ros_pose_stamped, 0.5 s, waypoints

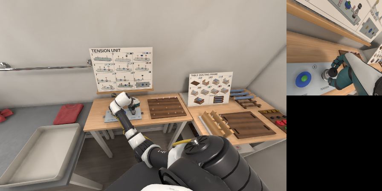R 520 -294 885, 0 1 -100, 41 -91 -1, 36, tips 15 22 124, 24 72 126, 6 72 125, -10 41 64, -21 39 58. Base. Head -37 41. Camera 70 -53 1483, 59 -45 -67, -60 -80 1
pose: {position: {x: 0.5201, y: -0.2940, z: 0.8855}, orientation: {x: -0.977, y: -0.212, z: 0.000, w: 0.003}}
gripper: {position: 0.0355}
thumb: {thumb_x: 0.0150, thumb_y: 0.0215, thumb_z: 0.1243}
index: {index_x: 0.0242, index_y: 0.0722, index_z: 0.1257}
middle: {middle_x: 0.0059, middle_y: 0.0719, middle_z: 0.1248}
ring: {ring_x: -0.0098, ring_y: 0.0405, ring_z: 0.0637}
little: {little_x: -0.0213, little_y: 0.0390, little_z: 0.0582}
base: {forward: 0.0000, left: 0.0000, turn_left: 0.000}
head: {pan: -0.642, tilt: 0.719}

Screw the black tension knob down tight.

pose: {position: {x: 0.5206, y: -0.2946, z: 0.8867}, orientation: {x: -0.766, y: -0.643, z: 0.000, w: 0.002}}
thumb: {thumb_x: 0.0151, thumb_y: 0.0214, thumb_z: 0.1243}
index: {index_x: 0.0242, index_y: 0.0715, index_z: 0.1247}
middle: {middle_x: 0.0059, middle_y: 0.0720, middle_z: 0.1248}
ring: {ring_x: -0.0098, ring_y: 0.0405, ring_z: 0.0662}
little: {little_x: -0.0212, little_y: 0.0391, little_z: 0.0589}
base: {forward: 0.0000, left: -0.0001, turn_left: -0.001}
